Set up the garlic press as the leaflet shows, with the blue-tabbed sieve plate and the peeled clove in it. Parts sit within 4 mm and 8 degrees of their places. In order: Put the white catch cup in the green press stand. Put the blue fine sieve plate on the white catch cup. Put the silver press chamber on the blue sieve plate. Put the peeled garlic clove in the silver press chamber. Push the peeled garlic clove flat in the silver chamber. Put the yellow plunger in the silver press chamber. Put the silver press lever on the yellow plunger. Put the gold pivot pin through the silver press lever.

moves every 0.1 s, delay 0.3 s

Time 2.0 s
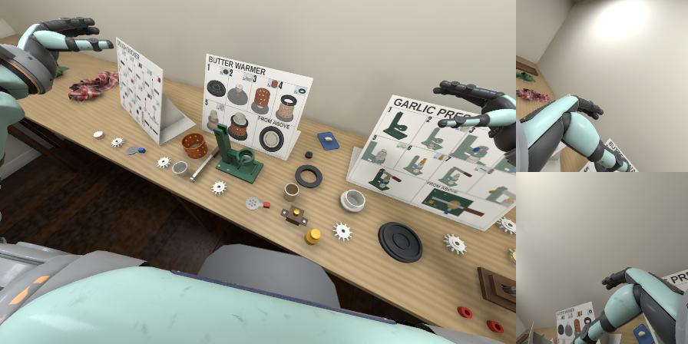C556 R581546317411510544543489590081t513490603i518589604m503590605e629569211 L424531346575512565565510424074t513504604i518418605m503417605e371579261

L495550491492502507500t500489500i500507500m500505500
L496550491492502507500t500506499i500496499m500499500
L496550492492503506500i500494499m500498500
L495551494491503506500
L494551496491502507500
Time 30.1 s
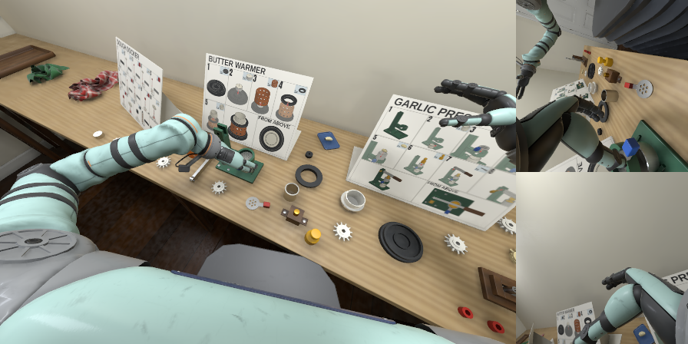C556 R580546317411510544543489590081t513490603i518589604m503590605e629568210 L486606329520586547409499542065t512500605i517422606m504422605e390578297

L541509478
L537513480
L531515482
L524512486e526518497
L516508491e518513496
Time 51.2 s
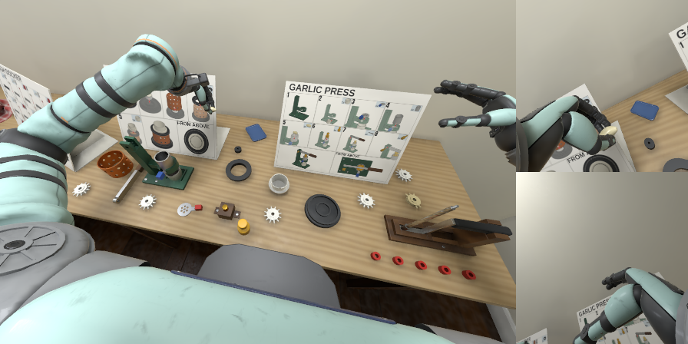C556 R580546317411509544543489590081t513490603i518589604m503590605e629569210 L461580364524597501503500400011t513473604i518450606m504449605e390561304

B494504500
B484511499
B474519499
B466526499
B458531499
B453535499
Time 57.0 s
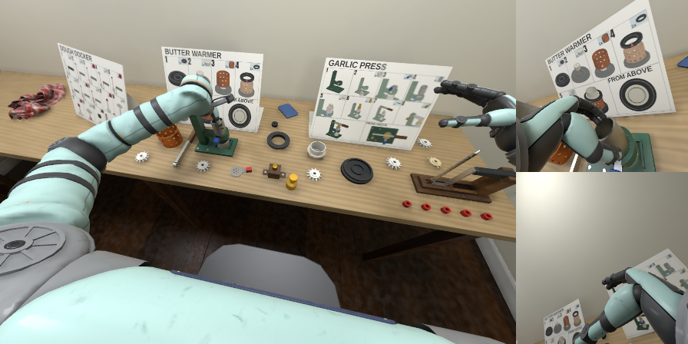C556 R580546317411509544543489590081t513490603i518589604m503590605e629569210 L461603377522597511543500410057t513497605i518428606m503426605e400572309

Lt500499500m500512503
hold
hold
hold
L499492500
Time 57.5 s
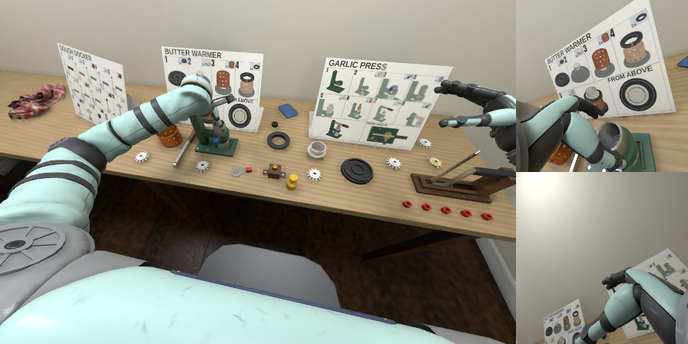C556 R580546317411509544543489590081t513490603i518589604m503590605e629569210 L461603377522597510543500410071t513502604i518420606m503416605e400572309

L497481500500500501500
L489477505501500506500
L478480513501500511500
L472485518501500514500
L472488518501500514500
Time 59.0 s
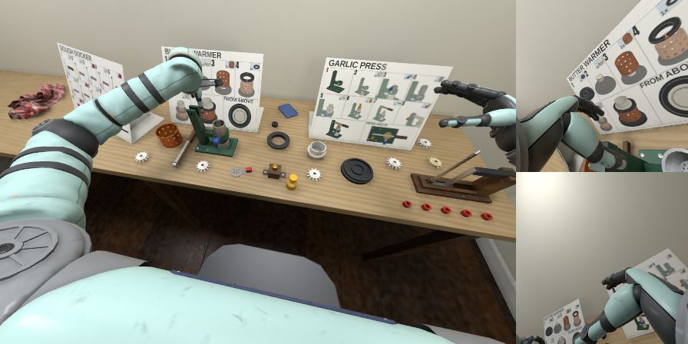C556 R580546317411510544543489590081t513490603i518589604m503590605e629569210 L444591388494599512541514410070t513502605i518420606m503419605e400563312

L519514498497500496500t500508498i500491498m500491500
L524520499497500497500
L524524498497500497500t500504499m500496500
L516526497t500502500
L508526496499500499500
L503521497499500499500
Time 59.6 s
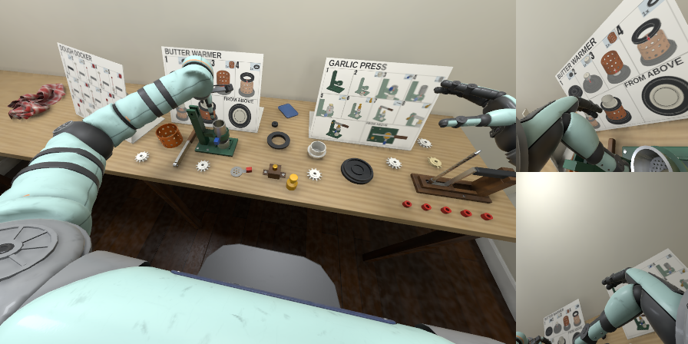C556 R580546317411510544543489590081t513490603i518589604m503590605e629569210 L453599387498600508542508409080t513509603i518412604m503411605e405566314

L500515497
L499509498
L499505499501500500500
L499501500502500501500
L498498501503500502500
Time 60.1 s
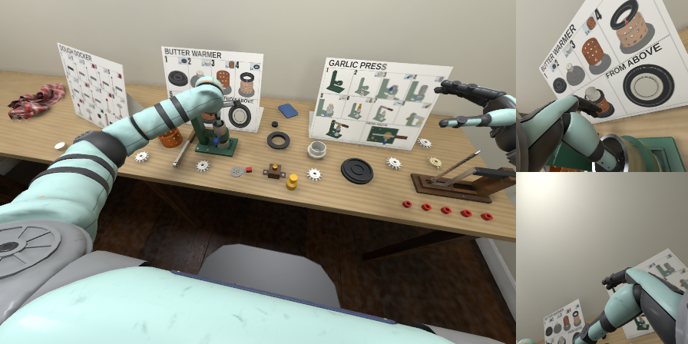C556 R580546317411510544543489590081t513490603i518589604m503590605e629569210 L457611386500600506542505409080t513511603i518411604m503410605e409572314

L497498501503500502500
L497499501502500502500
L497498501502500502500t500498500
L497497501502500502500t499498501
L498495501502500501500
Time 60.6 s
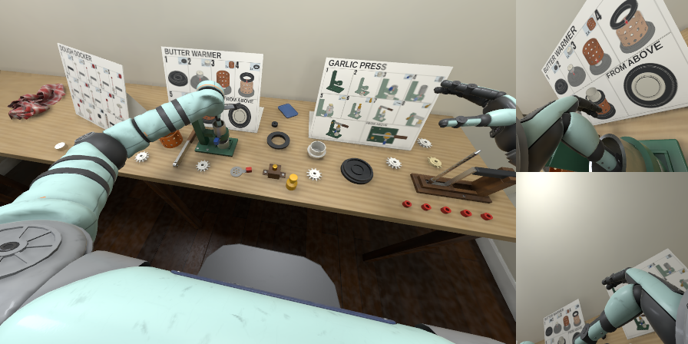C556 R580546317411509544543489590081t513490603i518589604m503590605e629569210 L456611387497600509542510410080t513512603i518411604m503410605e409573313

L498491500502500501500
L499482499
L500474498
L500475498
L500481498t500501500
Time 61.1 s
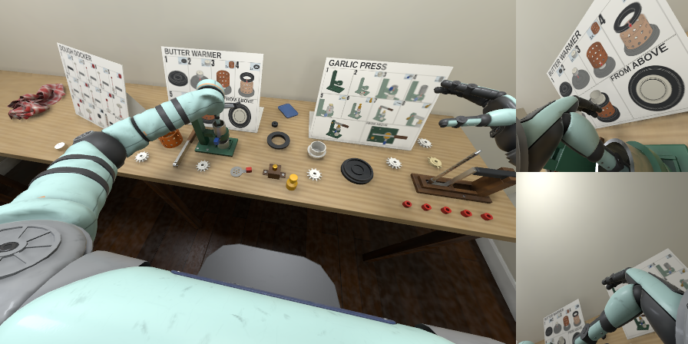C556 R580546317411509544543489590081t513490603i518589604m503590605e629569210 L455608388495599512542514410080t512510603i518411604m503410605e409573313

L500489499
hold
hold
hold
L508495491500502497500t500494501i499510501m500506500e498497500
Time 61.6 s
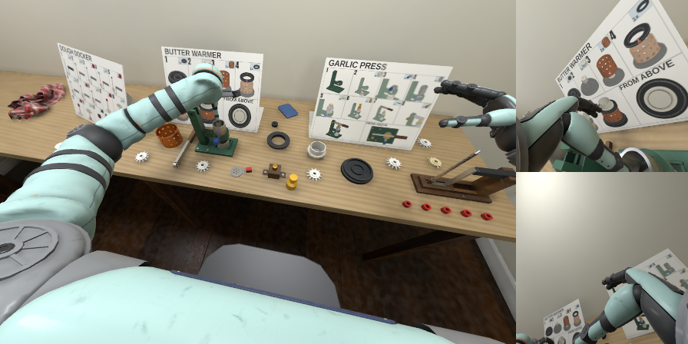C556 R580546317411509544543489590081t513490603i518589604m503590605e629569210 L456599387495599513541514410080t512511603i518411604m503410605e408569315

L517491481499505494500t500488501i499516501m500512500
L525489474499508492500t500487501i500515501m500512500
L532489468499510490500i500507500m500512500
L535493465499510490500t501493499i500506500m500511500
L536498465499510489500t500496498m500505500
L537504465498511489500t500500499i500501500
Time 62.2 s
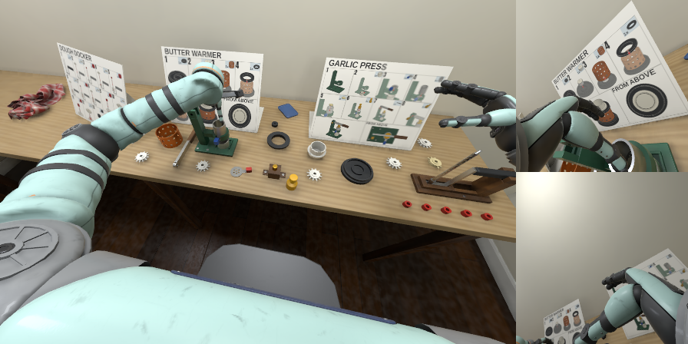C556 R580546317411509544543489590081t513490603i518589604m503590605e629569210 L463597381503599512536510407066t512502605i517425605m503420605e407568314

L536508465498511489500t500497500i500505500m500502500
L536510465499511488500i500501500
L536511465499511488500t500496500i500502500m500501500
L535512465498511489500t500492500i500503500m500502500
L535512465498511489500t500499500i500500501m500501500
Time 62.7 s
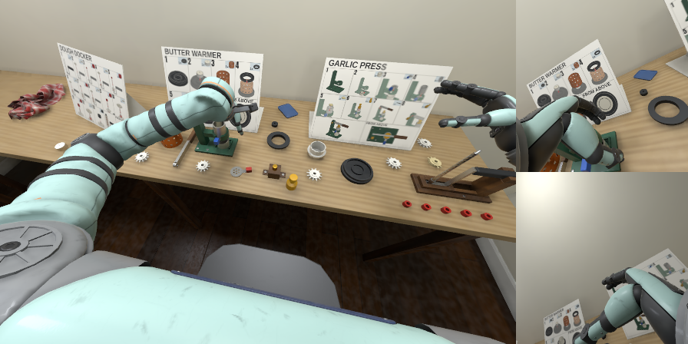C556 R580546317411509544543489590081t513490603i518589604m503590605e629569210 L484597362524597508518503402052t513495604i518431605m503429605e408574313

L535512466499511489500t500499500i500499500
L535511467499511489500i500498500
L531510469499510490500t500501500
L526508474499508491500
L519506480500506493500
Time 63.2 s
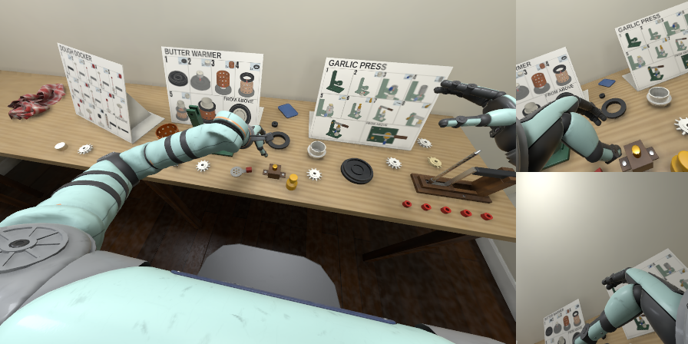C556 R580546317411509544543489590081t513490603i518589604m503590605e629569210 L505604343545589498497499400044t513489604i518433606m504432605e413587309

L513504487500504495500
L506501493
hold
hold
hold
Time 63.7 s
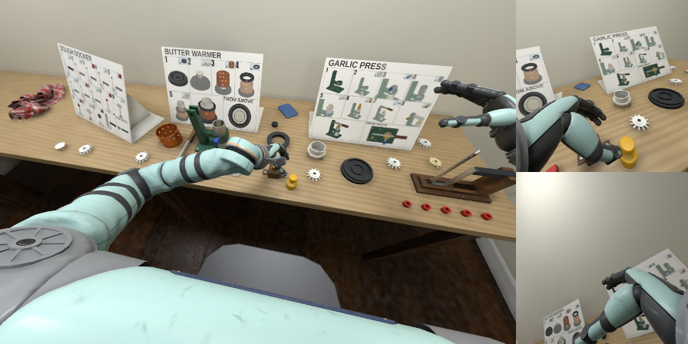C556 R580546317411509544543489590081t513490603i518589604m503590605e629569210 L519609330556582491483500401045t513490604i518432605m504432605e419595304

hold
L502508499t500497500i500503500m500503500e501501499
L506517498t500496500m500501500
L508520498t500498500i500502500m500502500
L508522498t500497500i500502500
L507518498t500499500i501500500
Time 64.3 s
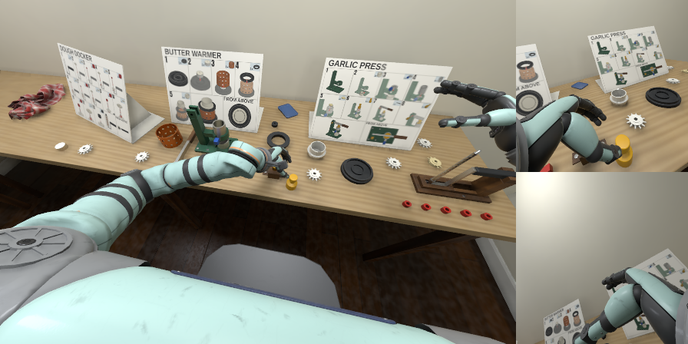C556 R580546317411509544543489590081t513490603i518589604m503590605e629569210 L520612329557582490483500401043t513489604i518433605m504433605e420596304

L506513497i501500500
L505510498t500501500i500499500
L504507498
L502503498
hold
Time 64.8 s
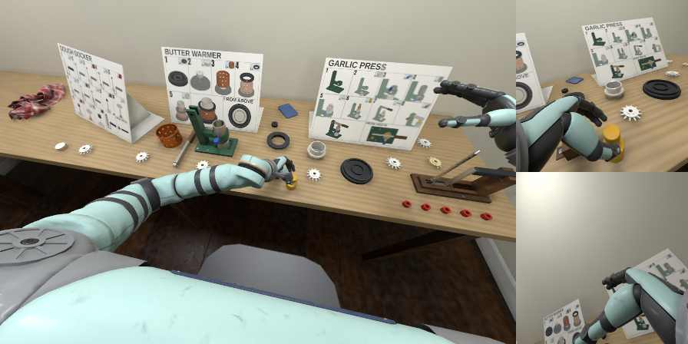C556 R580546317411509544543489590081t513490603i518589604m503590605e629569210 L525622329556582490483500401039t513486604i518435605m504434605e423601300

L498499500
hold
Lt500497500i500503500m500503500
L499498499t500495500i500505500m500505500
Li500505500m500505500
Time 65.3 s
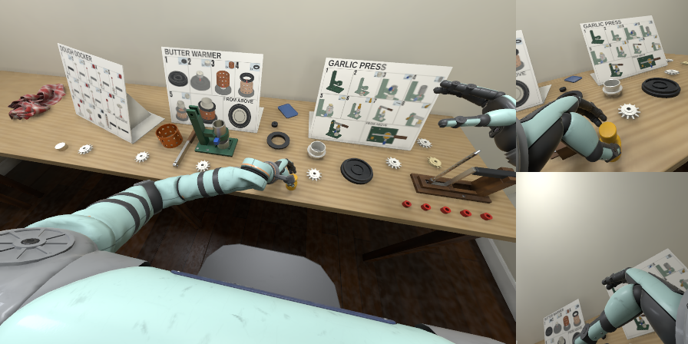C556 R580546317411509544543489590081t513490603i518589604m503590605e629569210 L526624328557582490483500401040t513487604i518434605m504434605e424602300

Lt500496500i500505500m500505500
Lt500496500i500505500m500505500
Lt500496500i500505500m500505500
Lt500496500i500505500m500505500
Lt500498500i500501500m500505500
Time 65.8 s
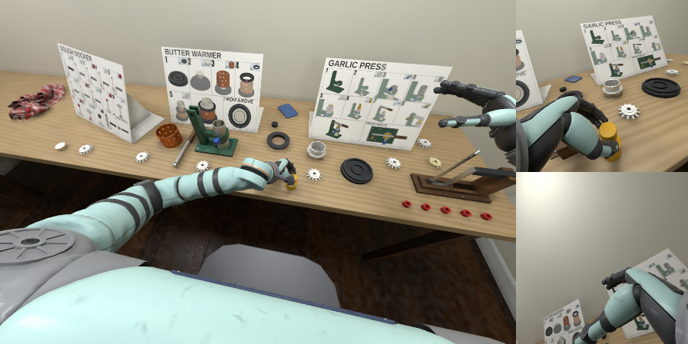C556 R580546317411509544543489590081t513490603i518589604m503590605e629569210 L526624328557582490483500401029t513482604i518440605m504440605e424602300

Lt500499500i500502500m500501500
Lt500492498i500505498m500501499
Lt501485496i500510497m500503498
Lt501481494i499512496m500506497
L499497500t502482495m500506498
L498487501i499513496
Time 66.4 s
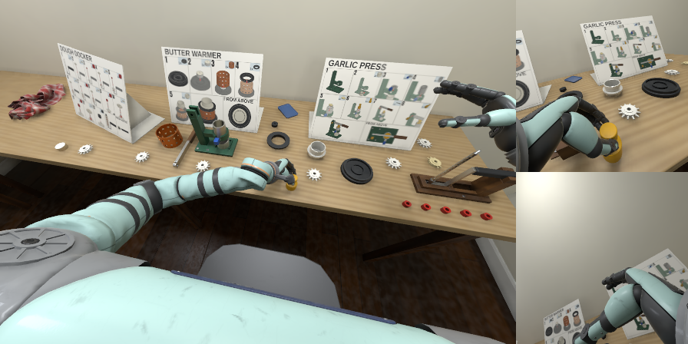C556 R580546317411509544543489590081t513490603i518589604m503590605e629569210 L526624328557582490483500401023t513480605i518444606m504444606e424602300

L496476504500498500500
L491469510500492500500e503491510
L487464517500486500500e505491510
L484463521500484500500e508492510
L483462523500483500500
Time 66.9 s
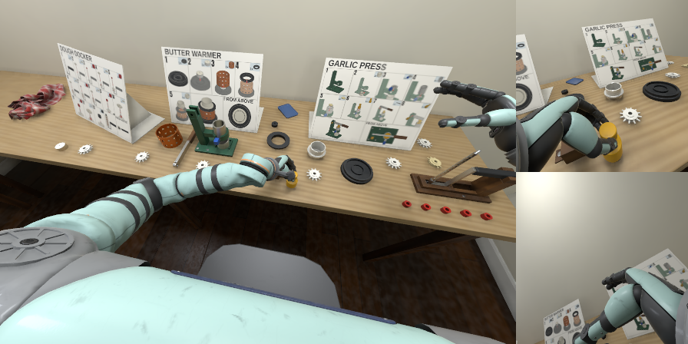C556 R580546317411509544543489590081t513490603i518589604m503590605e629569210 L525619330557582491484500401021t513479604i518444605m503445605e425601301

L483462524500482500500
L484462524500482500500
L483462524501482500500
L482463524501482501500
L480464524500481501500e518486512
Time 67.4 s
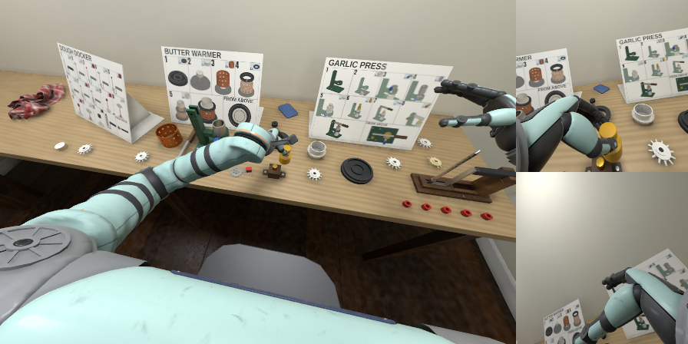C556 R580546317411509544543489590081t513490603i518589604m503590605e629568210 L517599342557582508514499401021t513479604i518444605m503445605e429596307

L477467524500481500500
L470477523500482500500
L463488521500482500500
L459497519501482500500e503513491
L456504516501482501500e507522484
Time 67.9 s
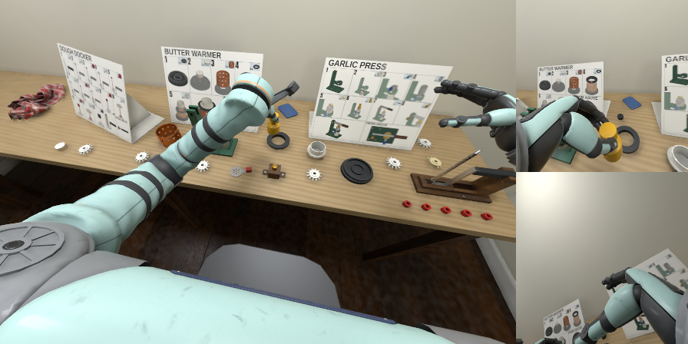C556 R580546317411509544543489590081t513490603i518589604m503590605e629568210 L507580356551582526547499412021t513479604i518444605m503445605e438590312

L455509514500485501500e501521483
L454511514500489501500e490516485
L453512515e471508490
L454512515501498500500e457500494
L459511513e459497494
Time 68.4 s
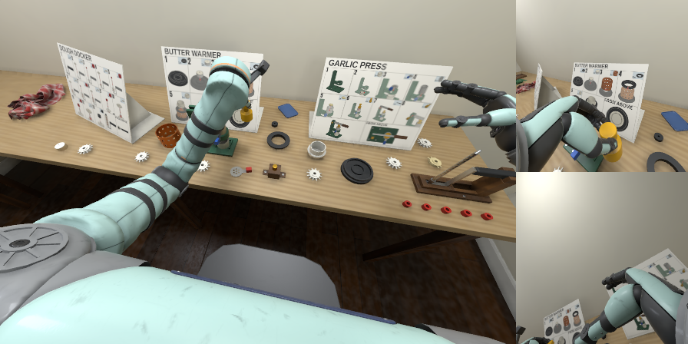C556 R580546317411509544543489590081t513490603i518589604m503590605e629568210 L485579367541582541572499430021t513479604i518444605m503445605e439597307

L468510509500499500500e468496493
L480510505e478498494
L490509502
L496505500
hold
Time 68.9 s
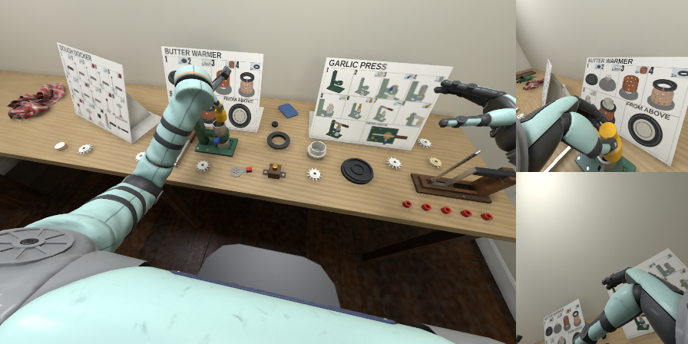C556 R580546317411510544543489590081t513490603i518589604m503590605e629569210 L463586375538582543575499434021t513479604i518444605m503445605e421598302

hold
hold
hold
L499500500497500502500
L500501502494500504500
L502501502494500504500
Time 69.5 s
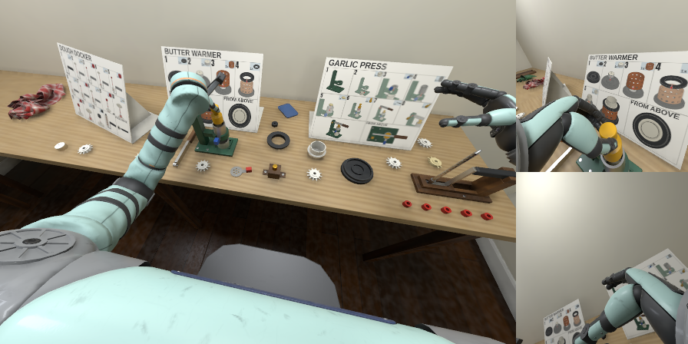C556 R580546317411509544543489590081t513490603i518589604m503590605e629568210 L460589376538582543576500435021t513479604i518444605m503445605e417598301

L501500501495500503500
L499501500497500502500
L499501499
L499501499
L499500500
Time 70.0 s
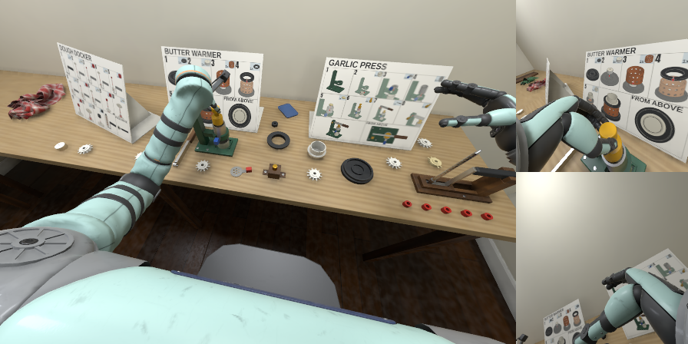C556 R580546317411509544543489590081t513490603i518589604m503590605e629568210 L460590377533587536576498435021t513479604i518444605m503445605e421597304

L500500500501500499500
L500500500502500499500
L499500498503500499500
L498501496504500498500
L497502496504500498500
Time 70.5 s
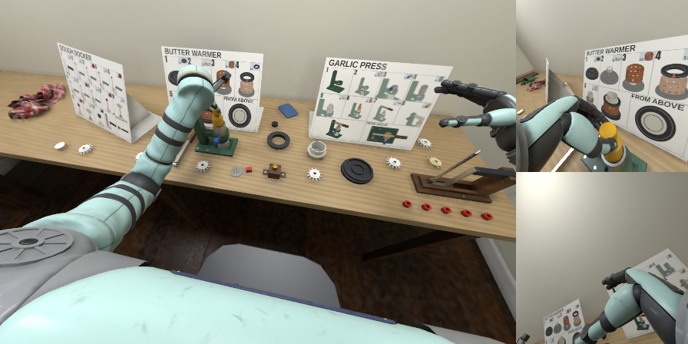C556 R580546317411509544543489590081t513490603i518589604m503590605e629568210 L460591377533588535576498435021t513479604i518444605m503445605e421597304

L497502496504500498500
L498505497503500498500
L498507498502500498500
L498508498
L499509499
